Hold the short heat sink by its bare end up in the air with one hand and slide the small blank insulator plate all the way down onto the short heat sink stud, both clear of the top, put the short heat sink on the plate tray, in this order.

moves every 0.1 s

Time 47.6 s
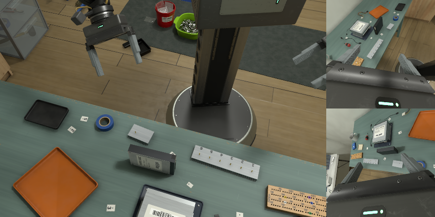C556 R471646381529566431409541501110e418601482 L592646377422559479497530595110e702628402

hold
B504500495
B515500483
B530499467
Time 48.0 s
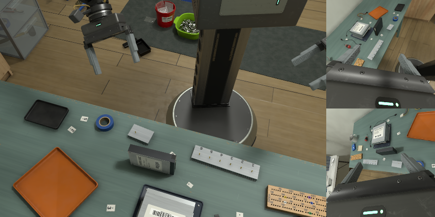C556 R468645381527566430409541504110e418601482 L589646373421559481500531595110e701628397

R498502496 L498502495 B544498452
B554497442
R498502497 B559497437
B560497436
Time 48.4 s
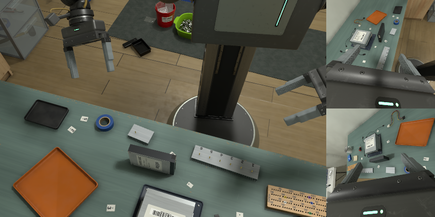C556 R450646376515566427411541520110e419601486 L569647347419559495516530594110e684628357

B556497438
B548497446
B536498460
B522499478
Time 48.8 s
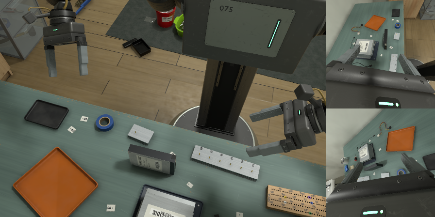C556 R435646376504566425415542532110e421601490 L548647330420559507530529591110e662628319

R502498503 L503498504
R504497503
R503498502
hold
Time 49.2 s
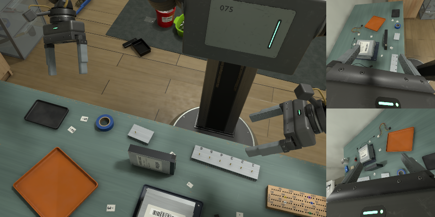C556 R436645376503566425415541532110e421601489 L549646331419559507530530591110e660628317

hold
hold
hold
hold
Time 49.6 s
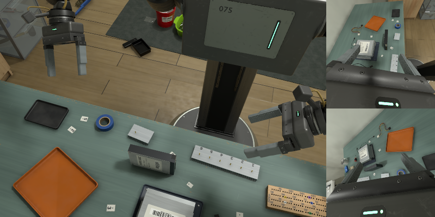C556 R436646376504566425415541533110e421601489 L548646330420559507530530591110e660628316

R499505498500500498500 L496503504
R496512494499501495495 L490508507501500500496
R493524488498502489500 L480516514503501500500
R490534483497502484489 L472522521504502499491
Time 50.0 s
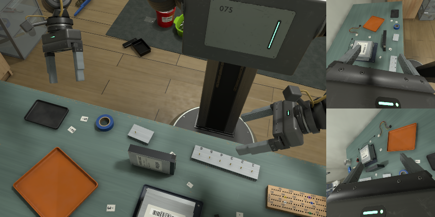C556 R434652373509564424420550533099e420604488 L543650334420559509531528591101e656630315

R487544479496503480500 L464529528505502499500
R485551475495504477494 L458533533505502499496
R485554474495505475500 L455535535506502500500
R487553473496505475494 L455536535506502500496
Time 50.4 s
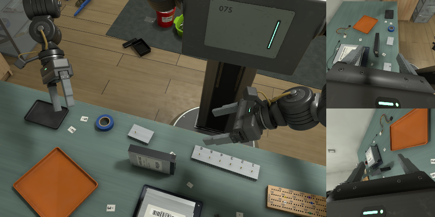C556 R429671363524555420441574533087e414613481 L527663347421559516534521592093e637639311

R497546472498506478500 L456536535506502499500
R509536469500508480493 L456536535505502499496
R525524466503510483500 L456536535505502500500
R537514463506511486493 L457537533506502500495
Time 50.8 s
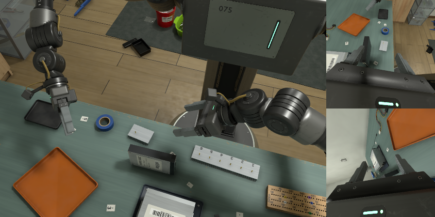C556 R433684351528549417466586539074e408624468 L509677360422558522536514592084e616653313

R547507462508512488500 L458539530506502500500e460538519
R551504461510513489494 L459542525506502499496
R552502461510513489500 L462547519505502499500
R551502462510513489495 L465550514506503499497
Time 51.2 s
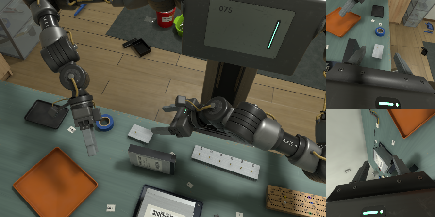C556 R450686338523554419485584552067e405637448 L495692369423558529539507592080e602668321

R546502467509511491500e504521431 L470548510505502500500
R540501471508509492500e507512436 L474542507504501500500
R529500479506507494500e507505451 L482530505503501500500
R519501487504505496500 L489520502
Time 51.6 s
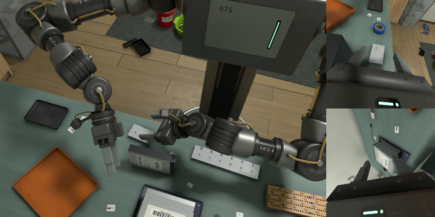C556 R467687325519561423502578562062e407643424 L484709373425556535542500591077e596679330

R509501495 L495510500
R503500498501501500497
R500499500500500500497
hold
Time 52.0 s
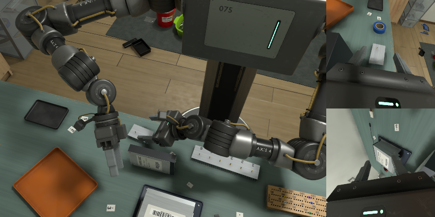C556 R468687325519561423504578563059e408643420 L484711373425556535542500591077e595680331

hold
hold
hold
L500504499500500500496
L499510499500500500492
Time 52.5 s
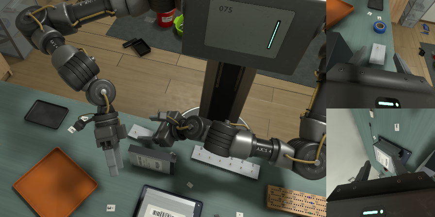C556 R468687324519561423504578563059e408643420 L484712373425556534542501591072e595680331

L499518499
L499523499
L500523499
L500518499
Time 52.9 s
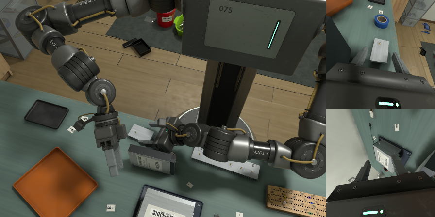C556 R468687324519561423504578563059e408643420 L483720372425556535542500591069e596684333

L501512499
L500508499
L500504500
hold
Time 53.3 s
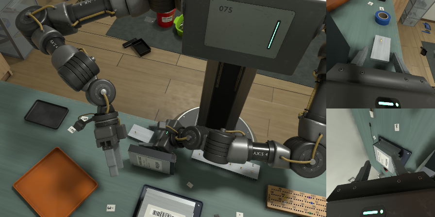C556 R468687324519561423504578563059e408643420 L483723372425556534542500591069e596685334

hold
hold
L501500500500500500460
L500500500500501500460
L500500500500501500460
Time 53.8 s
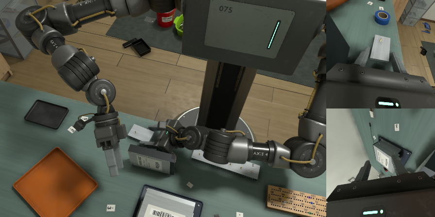C556 R468687324519561423504578563059e408643420 L483723372425556535543500591052e597685334

L500499500500500500460
L500499500500500500490
L500500500500500500490
L500500500500500500490
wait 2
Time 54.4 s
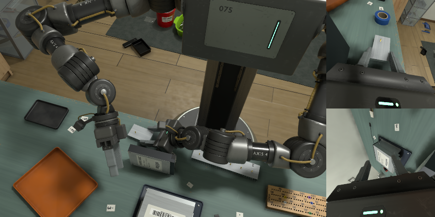C556 R468687324519561423504578563059e408643420 L483723372425556535542500591049e596685334

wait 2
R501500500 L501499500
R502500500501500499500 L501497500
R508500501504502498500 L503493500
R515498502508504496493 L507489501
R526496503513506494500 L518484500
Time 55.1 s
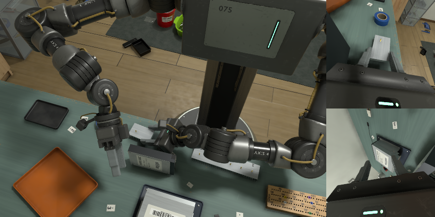C556 R470687325519564426508574566059e409642416 L484721372425556535542500591049e597684333

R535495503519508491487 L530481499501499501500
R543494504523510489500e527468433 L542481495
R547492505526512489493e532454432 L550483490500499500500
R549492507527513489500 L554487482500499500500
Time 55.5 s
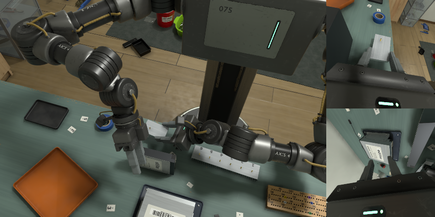C556 R486684326521580444526551582039e417631393 L499714370424556534541500591049e611683328

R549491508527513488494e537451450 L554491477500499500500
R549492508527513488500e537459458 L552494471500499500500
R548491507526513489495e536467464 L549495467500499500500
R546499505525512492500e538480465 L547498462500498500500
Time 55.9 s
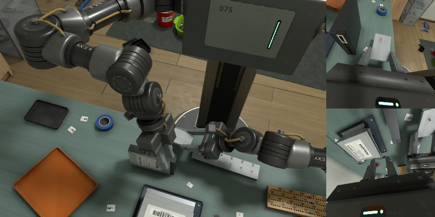C556 R505681329527592470546515587028e431615375 L519711360424556532539501592049e633678325

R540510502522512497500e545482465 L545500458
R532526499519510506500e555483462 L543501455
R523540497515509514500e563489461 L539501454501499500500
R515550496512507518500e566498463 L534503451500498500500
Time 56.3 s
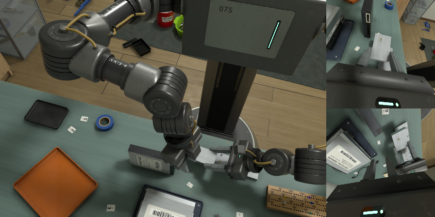C556 R518690329519598492559495581028e451609361 L536711343423556531538500593049e652671325

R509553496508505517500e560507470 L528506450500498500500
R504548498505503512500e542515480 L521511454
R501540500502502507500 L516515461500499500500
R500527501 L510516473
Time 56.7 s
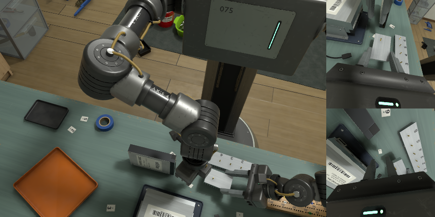C556 R520709328501600500564499577028e469614352 L546715325422555530536500593049e658667325

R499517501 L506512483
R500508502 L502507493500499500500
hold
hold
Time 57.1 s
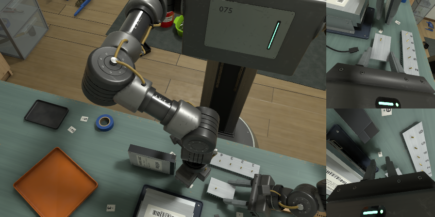C556 R520713329500600500564500577028e470618351 L547718320422555529535500594049e658668325

hold
R500507500500500501493 L500500500
R500514500
R500524500500501500500
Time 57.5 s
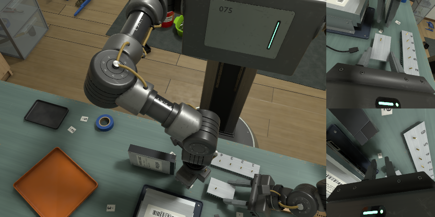C556 R520717329499600500564500577021e471620351 L547718320422555529535500594049e658668325

R500527499
R500524500
R500515500
R500508500
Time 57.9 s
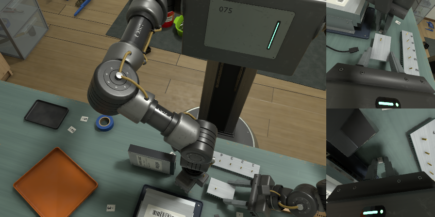C556 R520725328500600500565500576021e472626350 L547718320422555529535500594049e658668325

hold
R500502501
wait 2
R500501500
R500500500500501500491
hold
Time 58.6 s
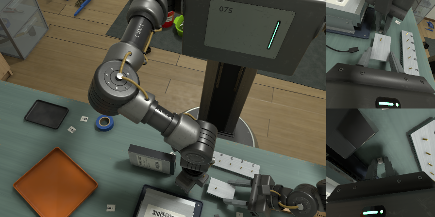C556 R520725328500600500565500576017e472627350 L547718320422555529535500594049e658668325

R500500500500500500500
hold
hold
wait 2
R500498501 L500500500499500499500
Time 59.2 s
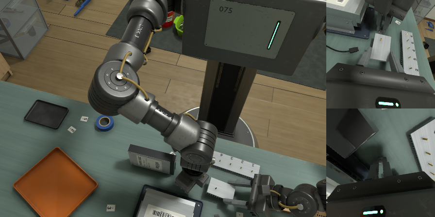C556 R520725328500600500565500576013e472627350 L547718320422555529535500594049e658668325

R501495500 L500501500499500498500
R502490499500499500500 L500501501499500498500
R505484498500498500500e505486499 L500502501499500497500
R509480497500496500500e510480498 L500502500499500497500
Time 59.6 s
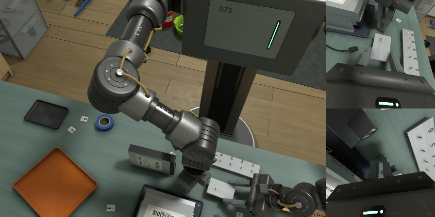C556 R522721328500600500564500577013e472624350 L547719321424559528535500594049e657667325

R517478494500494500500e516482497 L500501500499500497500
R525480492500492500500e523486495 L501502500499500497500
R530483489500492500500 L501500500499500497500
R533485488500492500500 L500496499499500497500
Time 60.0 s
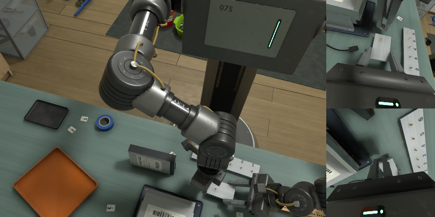C556 R531713324500600500555500583013e480618348 L547719320426562527535500594049e656665324

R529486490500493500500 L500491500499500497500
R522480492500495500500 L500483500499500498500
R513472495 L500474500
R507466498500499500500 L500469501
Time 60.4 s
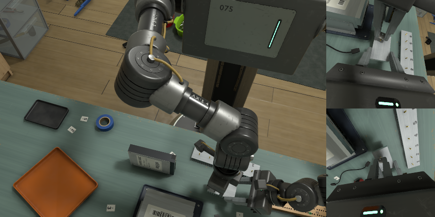C556 R539705321500600500551500586013e489614347 L547712320428564527535500594049e656662322

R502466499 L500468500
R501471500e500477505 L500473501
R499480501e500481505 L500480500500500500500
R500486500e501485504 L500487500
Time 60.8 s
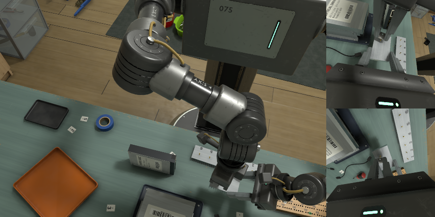C556 R539695322500600500550500586013e489605349 L547702320428564526535500594049e657657320

Re501491502 L500494500
hold
hold
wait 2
R500501500
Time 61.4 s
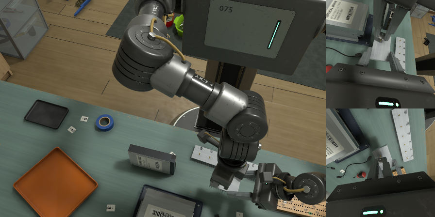C556 R540694321500600500550500586013e490603350 L547702320428564527535500594049e657656320

R500503500
R500506500
R500507500
R500506500
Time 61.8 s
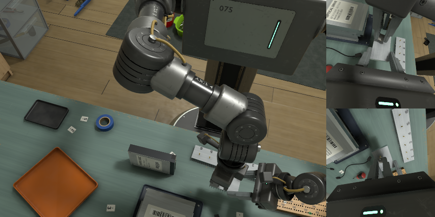C556 R540696321500600500550500586013e490604349 L547702320428564527535500594049e657656320

R500503500
hold
R500500500
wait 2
R500502500
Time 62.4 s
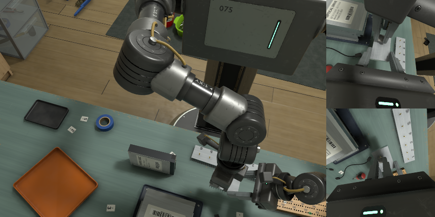C556 R540696321500600500550500586013e490605349 L547702320428564527535500594049e657656320

R500504500
R500506501
R500506501
R500506500
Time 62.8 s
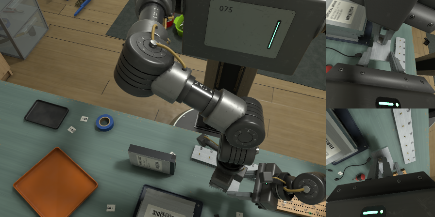C556 R540699321500600500550500586013e490606349 L547702320428564527535500594049e657656320

R500506500
R500506500
R500506500
R500505500
